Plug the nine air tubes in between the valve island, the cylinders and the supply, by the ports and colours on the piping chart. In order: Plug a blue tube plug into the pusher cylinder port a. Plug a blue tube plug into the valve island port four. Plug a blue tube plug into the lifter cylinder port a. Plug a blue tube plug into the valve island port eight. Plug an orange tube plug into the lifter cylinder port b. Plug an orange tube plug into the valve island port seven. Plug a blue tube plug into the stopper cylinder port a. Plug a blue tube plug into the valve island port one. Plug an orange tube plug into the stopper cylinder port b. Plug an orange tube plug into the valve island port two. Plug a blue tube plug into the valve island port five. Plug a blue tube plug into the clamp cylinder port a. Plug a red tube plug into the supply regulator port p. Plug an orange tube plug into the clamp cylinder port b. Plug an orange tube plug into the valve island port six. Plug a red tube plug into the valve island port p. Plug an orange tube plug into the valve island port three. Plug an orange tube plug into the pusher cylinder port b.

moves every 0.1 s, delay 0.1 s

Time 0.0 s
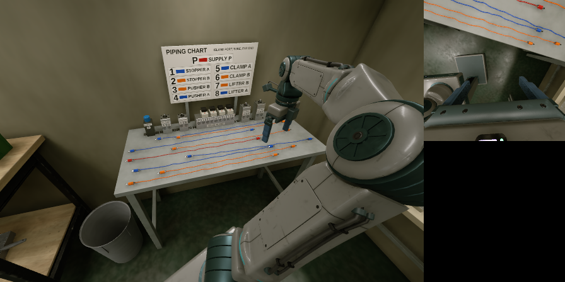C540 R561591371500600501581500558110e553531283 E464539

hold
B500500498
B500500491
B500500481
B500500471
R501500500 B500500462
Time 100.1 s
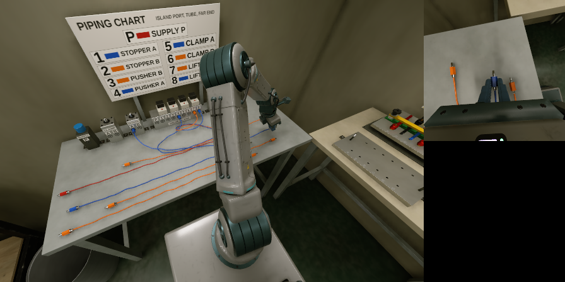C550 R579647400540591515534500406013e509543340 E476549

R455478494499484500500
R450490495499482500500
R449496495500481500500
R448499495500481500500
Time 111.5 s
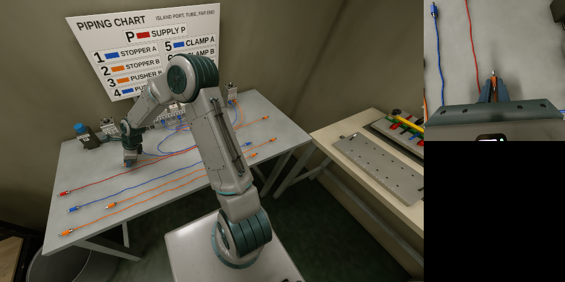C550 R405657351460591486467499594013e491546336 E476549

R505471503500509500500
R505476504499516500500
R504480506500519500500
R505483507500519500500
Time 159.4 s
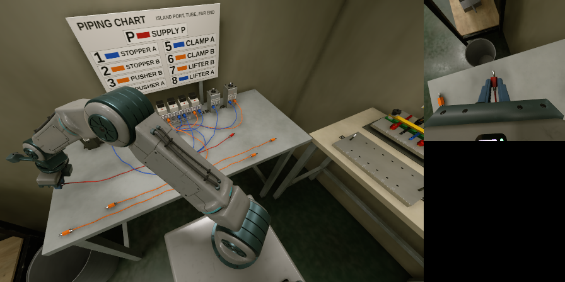C550 R356643320458590492482500598013e458551310 E476549

R506490515500519500500
R506492516500519500500
R506494517501519500500
R506497518501519499500
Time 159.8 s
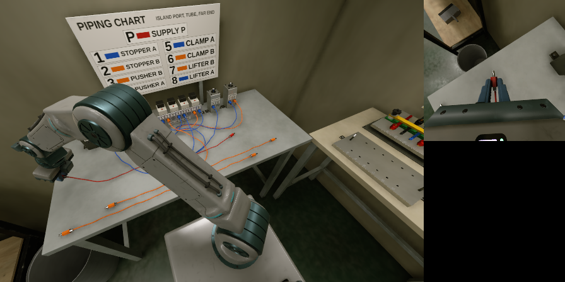C550 R358639326458590504509500600013e460547304 E476549

R505498518500519500500
R505498519500519500500
R505499519500518500500
R505500518501518500500
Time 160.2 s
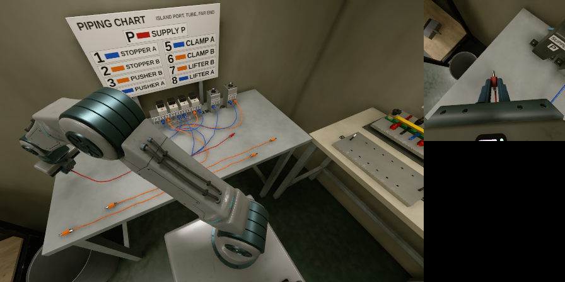C550 R360638333460591515536500593013e458546299 E476549

R505500519501519500500
R505500519500519500500
R504500519500519500500
R504502519500519500500
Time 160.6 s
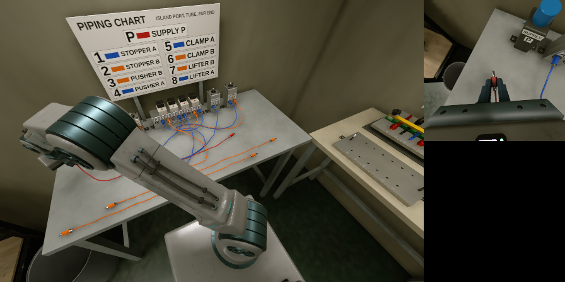C550 R362638341466591525560500580013e456547295 E476549

R503502518500519500500
R502503519500519500500
R500505520501519500500
R499507521501518500500
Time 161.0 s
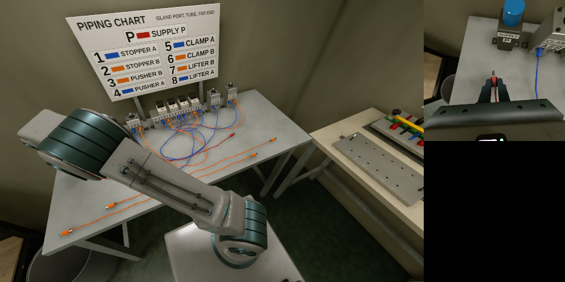C550 R363639349474591533579501561013e451552292 E476549

R495511525500514500500
R492514528500509500500
R491513524
R493508516
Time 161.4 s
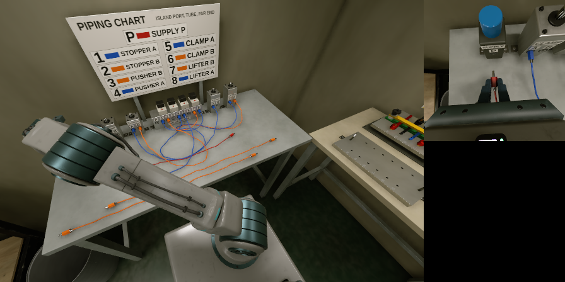C550 R362643359482591538590500543013e444561295 E476549

R496504510
R498503506
R498501504
R499500502
